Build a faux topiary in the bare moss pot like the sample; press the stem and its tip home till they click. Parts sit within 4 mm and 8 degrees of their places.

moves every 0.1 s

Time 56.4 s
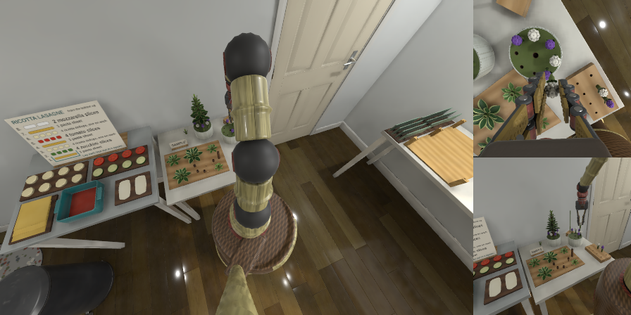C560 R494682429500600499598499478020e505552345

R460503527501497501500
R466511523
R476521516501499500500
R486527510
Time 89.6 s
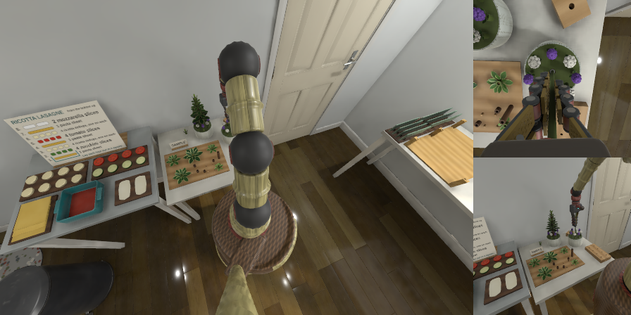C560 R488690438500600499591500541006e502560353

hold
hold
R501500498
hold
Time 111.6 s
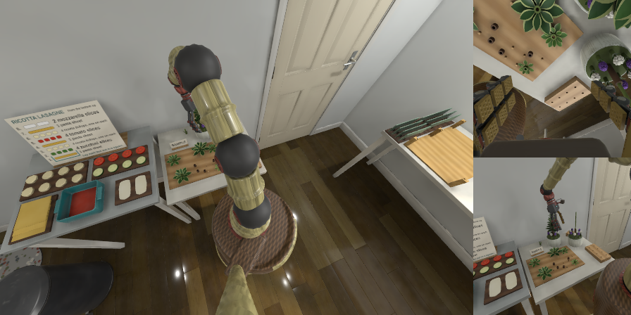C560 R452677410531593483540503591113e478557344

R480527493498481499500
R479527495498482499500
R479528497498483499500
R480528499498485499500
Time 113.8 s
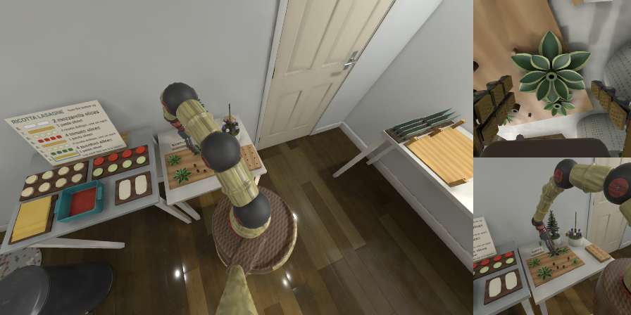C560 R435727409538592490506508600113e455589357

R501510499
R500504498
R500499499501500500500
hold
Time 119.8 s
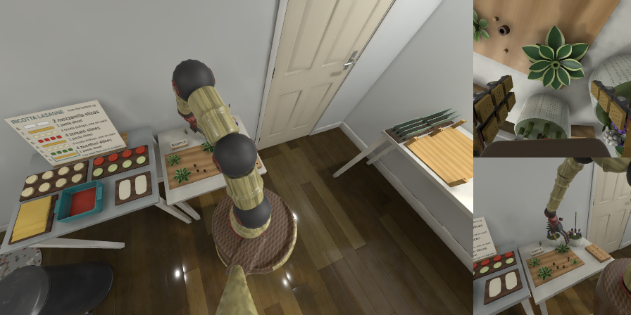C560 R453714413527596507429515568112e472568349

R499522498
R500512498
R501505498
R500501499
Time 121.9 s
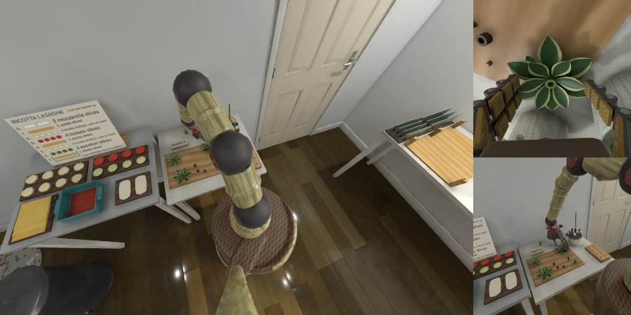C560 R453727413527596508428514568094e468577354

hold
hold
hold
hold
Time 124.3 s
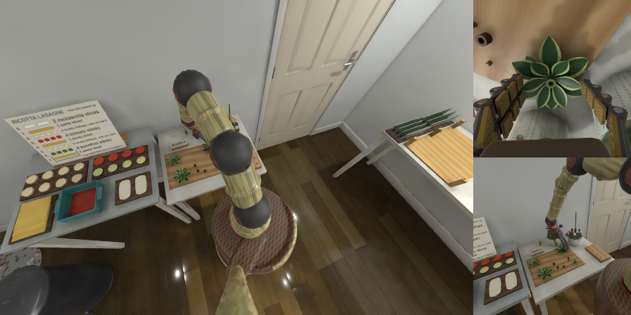C560 R453727413527596509428514568086e468577354

R501492498
R501486499
R500483499
R500486499
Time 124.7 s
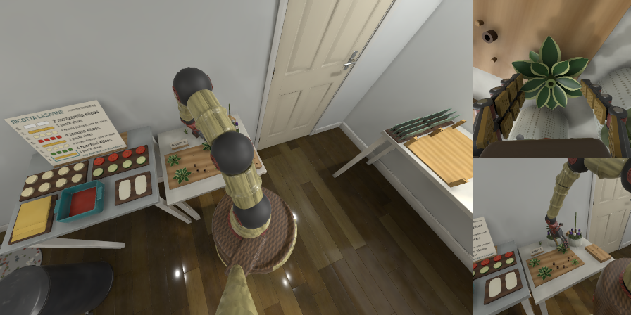C560 R453723413527596509428514568086e470574352

R500492499
hold
R500498499
hold
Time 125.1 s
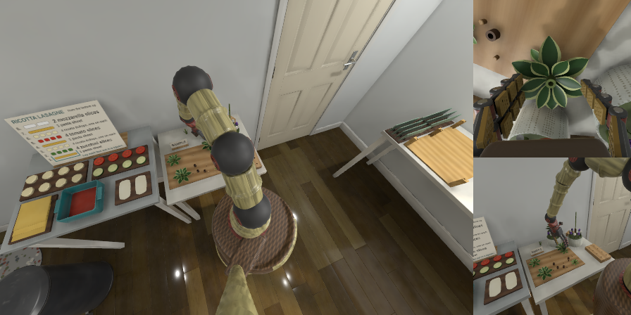C560 R453721413527596508428514568086e470573351

hold
hold
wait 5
R503496496500501500500
R505493492501503500500
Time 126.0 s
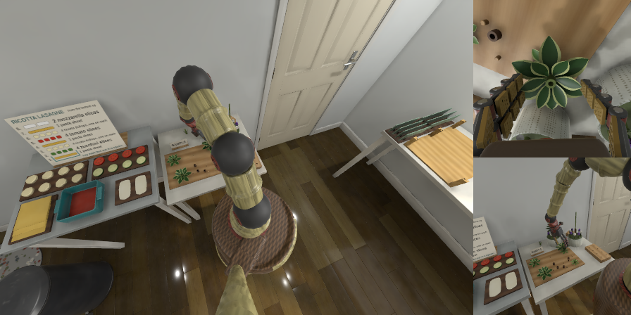C560 R454721412527596508429514569086e470572351

R509488486501505500500
R513483482501507500500
R516477481502509501500
R516472482502511501500
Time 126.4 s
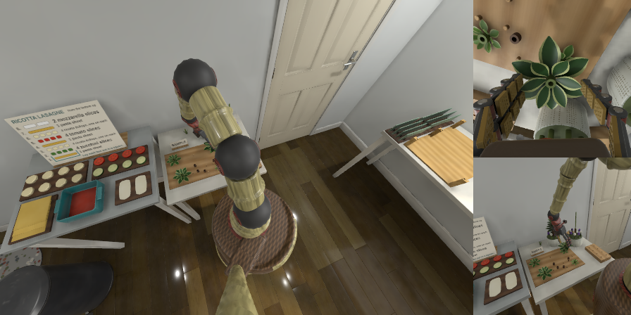C560 R459713405527596508437511577086e474565346

R514467486502514500500
R512465490502517500500
R509463496502518500500
R508462500502518500500
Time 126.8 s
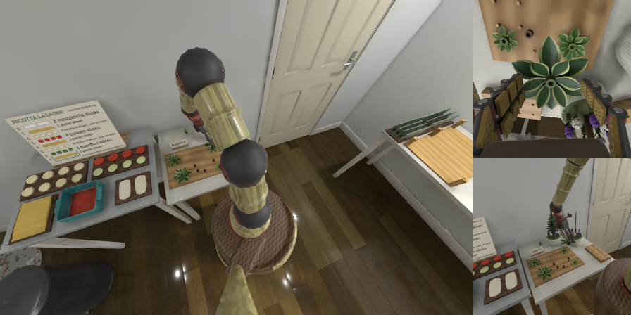C560 R464698402528596504458508590086e480556339

R507461503502518500500
R506461503502518500500
R505461504503518500500
R505462503503517500500
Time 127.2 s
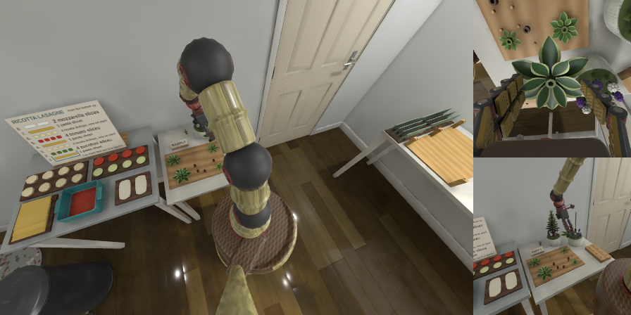C560 R466682404528596501484504599086e485549333

R505462503502516501500
R505461504502514501500
R507462505502512500500
R508463506501510500500
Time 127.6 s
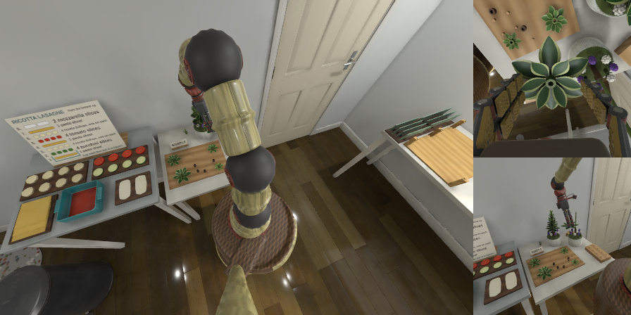C560 R469666407527596498504501600086e490544329

R509465508501507500500
R510466512501504499500
R513470516500502499500
R515474520500501500500
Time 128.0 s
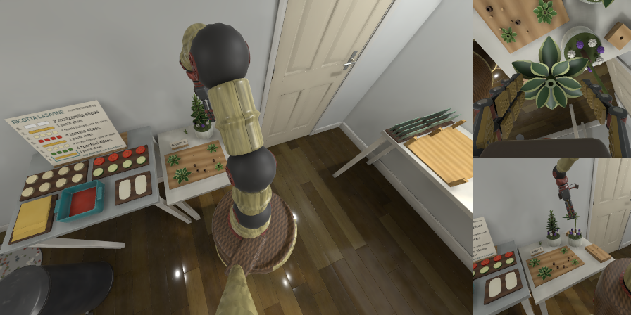C560 R474652415526596497510500599086e494541329

R515483519
R512488515
R508494509
R504496504
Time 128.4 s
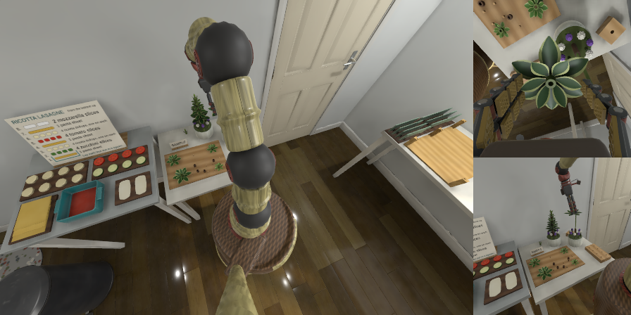C560 R478649419526596497510500599086e495542330

hold
hold
hold
hold
R503498502
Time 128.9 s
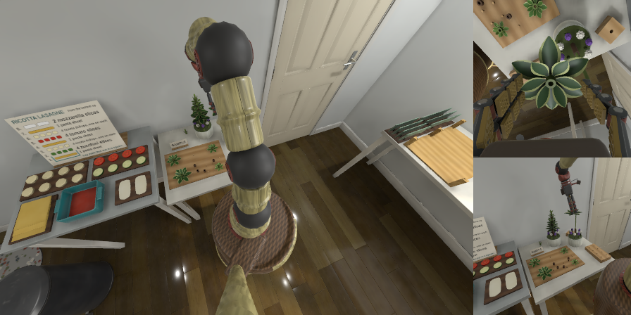C560 R478649420526596497510500599086e495542331

R505498507
R509498514
R514499520
R517499525
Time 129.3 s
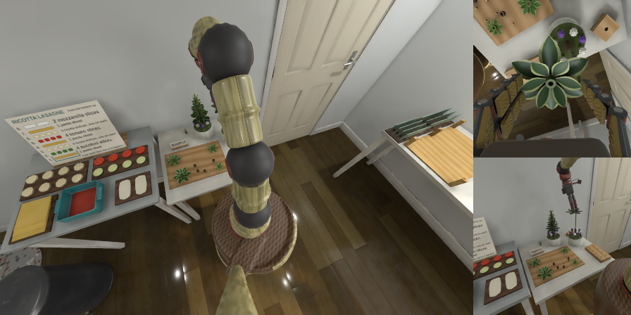C560 R482649426526596497510500599086e495544335

R518498527
R516499523
R512501517
R506504508
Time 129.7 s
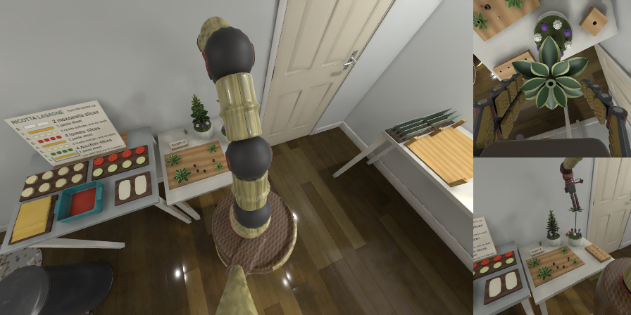C560 R488650436526596497510501599086e497548342

R502507502
R501509499
R501509499
R501513499
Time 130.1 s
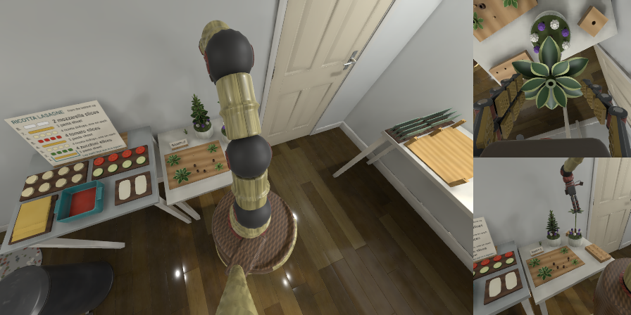C560 R489654437526596497510500599086e496550344

R501519499
R500528499
R500535498
R500541499
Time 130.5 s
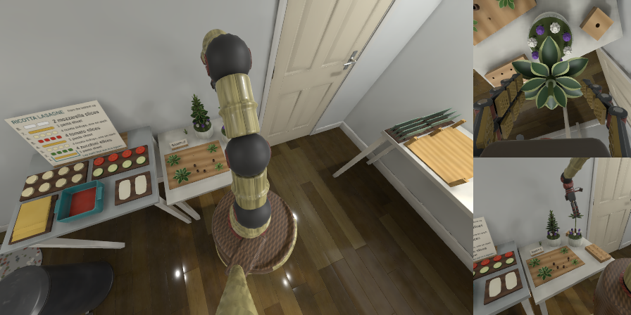C560 R489666438527596497510500599086e495554348

R500544499
R500542499
R500538499
R500530499
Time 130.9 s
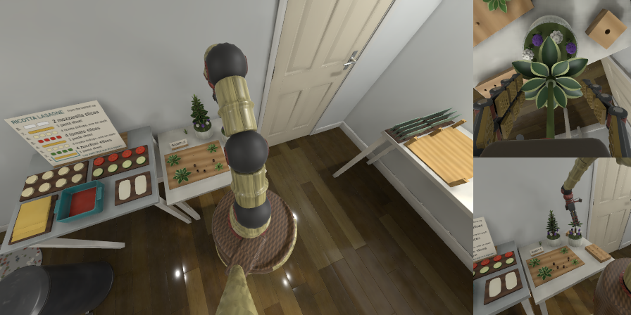C560 R489685437527596497510500599086e494561354

R501521499
R501511499
R500505499
R500501499
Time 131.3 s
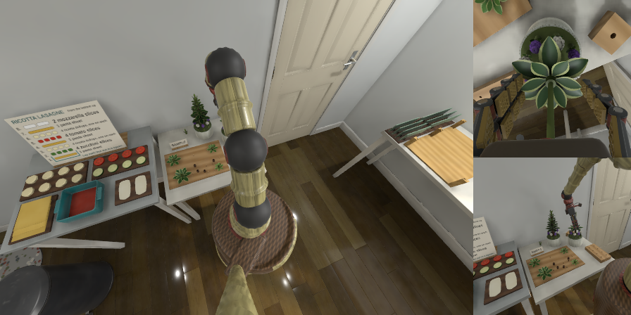C560 R489692437527596497510500599086e493564357

hold
hold
R501499499500500500523
hold
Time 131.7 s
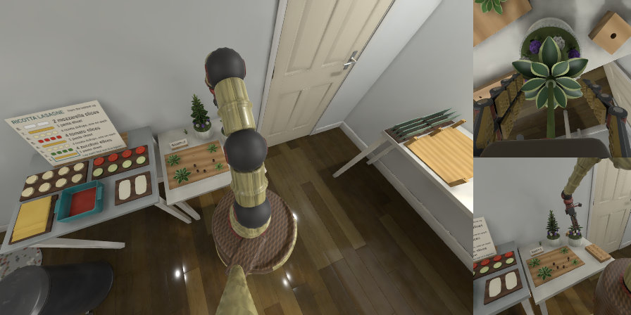C560 R489692438527596497510500599086e493564357

hold
hold
hold
hold
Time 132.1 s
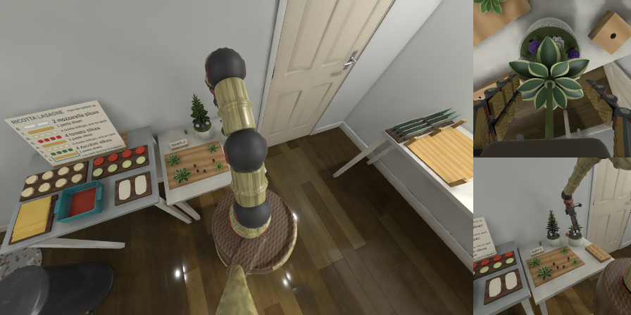C560 R489693437527596497510500599099e493564357

hold
hold
R500498498
hold
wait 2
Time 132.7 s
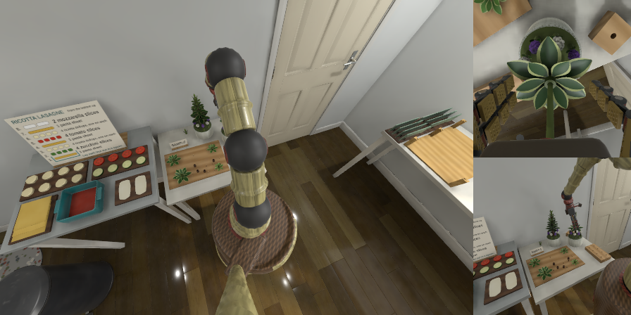C560 R489692437527596497510500599109e493564357

R500494499
R500488498
R500479498
R501470498
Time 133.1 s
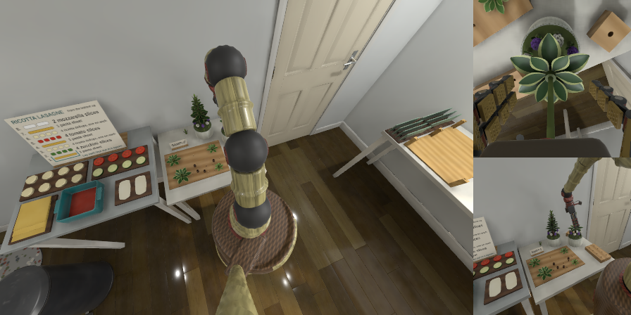C560 R488686437526596497510500599109e493562355

R501459499
R500453499
R500450499
R500454498
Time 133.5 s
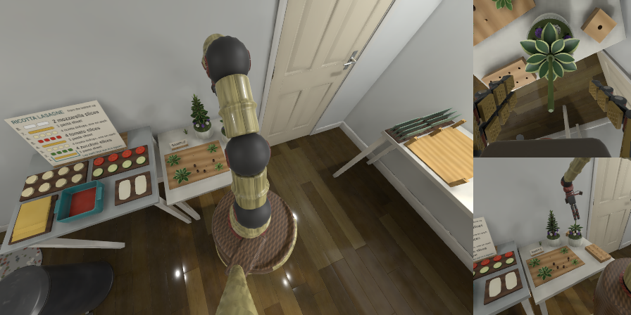C560 R488667437526596498510500600109e495555349

R500461498
R499471497500500500460
R495482493500501500460
R490492487500502500460
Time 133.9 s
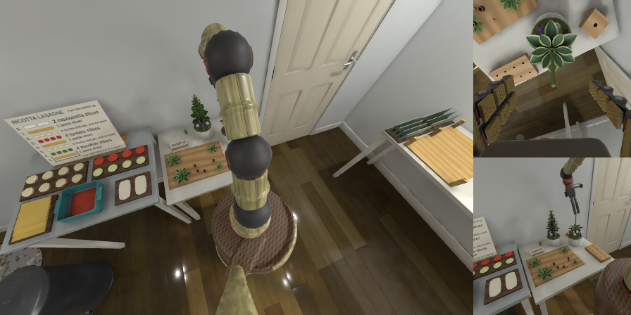C560 R487657436526596497511500599109e496550344

R484505480500502501500
R478513475501503502500
R475521470501504503500
R472527467501504503500
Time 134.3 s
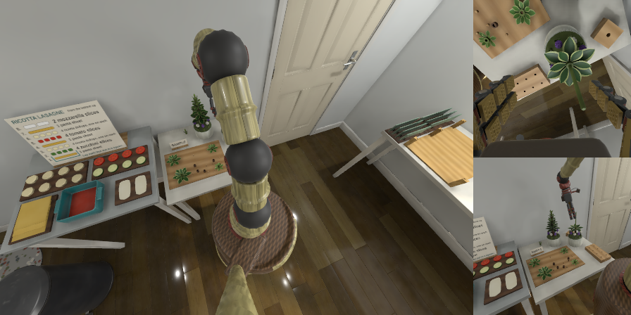C560 R477664425524597498516499599106e493548339

R471531466501505504500
R471532466501507505460
R471532467501508505460
R472532468501508506460
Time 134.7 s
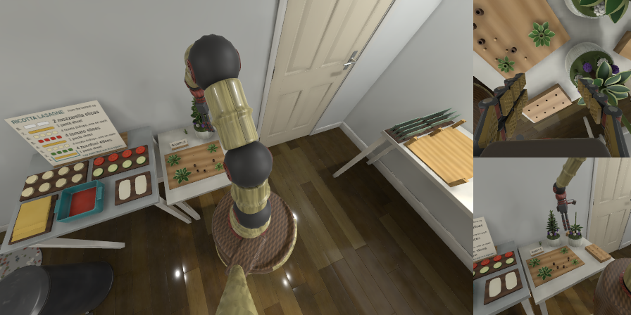C560 R464679411518598497526498596074e489549336

R472533468501508506460
R472534468501509506460
R472534467501509506468
R472534468502508506500
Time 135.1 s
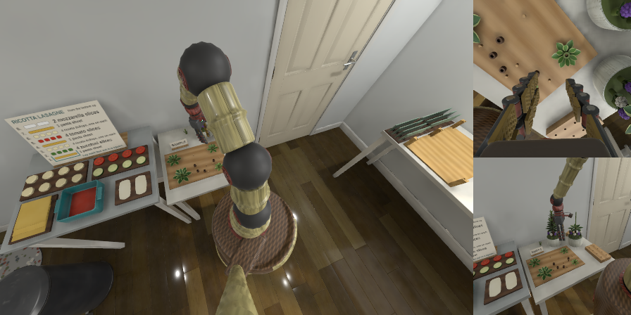C560 R452694398510600498539498592038e484551334

R472534469502507506500
R472535468501506505500
R473535469501505504500
R473535469501505504500
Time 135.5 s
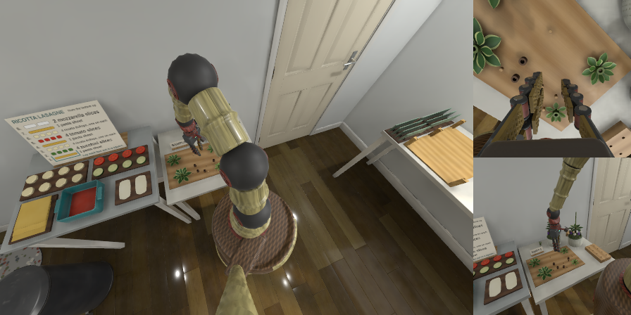C560 R440710385504600499547499588028e476556334

R476534472501504504500
R480531476500503503500
R484524482500502502500
R489519488
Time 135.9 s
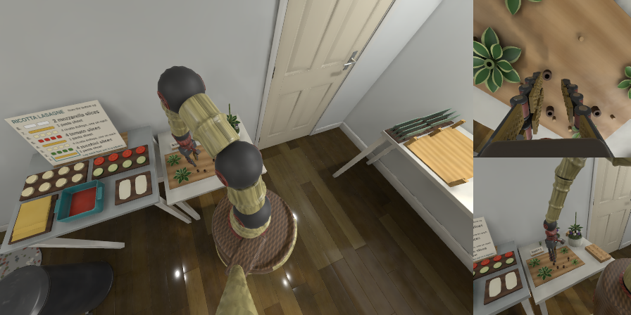C560 R432723375501600500551499586028e468563335

R494511494
R499506497500500501500
R500501499
hold
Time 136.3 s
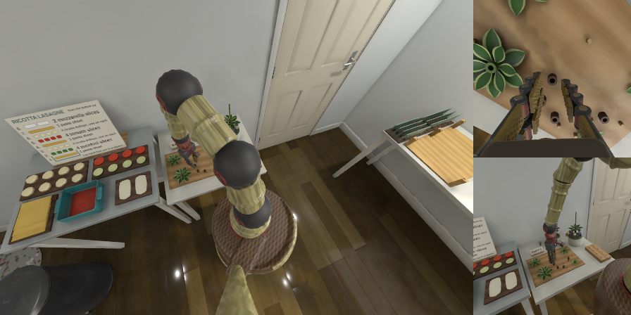C560 R431726374501600500551500586028e466566335

hold
hold
hold
R501499500
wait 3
R501501499
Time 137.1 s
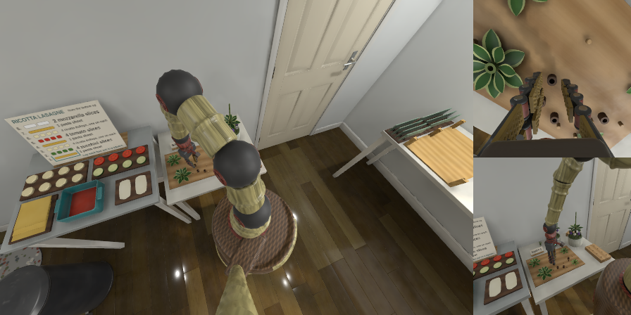C560 R431726374500600500551500586028e466566335

R501505499
R501510500
R500513500500500501496
R500510500
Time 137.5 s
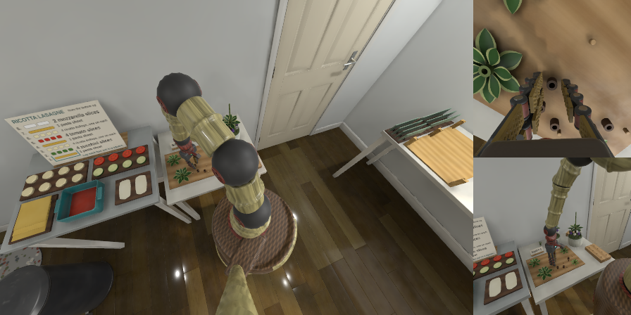C560 R431731374500600500551500586028e464569337

R501504500
R501500499
hold
hold
